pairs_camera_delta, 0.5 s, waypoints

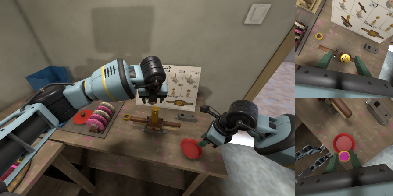R 238 185 487, -20 65 73, 65 -47 59, 35. L 25 13 537, 4 45 89, 100 -3 -3, 68. Base. Camera 1369, 0 -78 -63

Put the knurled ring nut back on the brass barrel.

R: position x=+0 y=+0 z=+0 grip=-13 | L: position x=-147 y=+38 z=+133 rotation rx=-19.2 ry=-15.4 rz=-18.3
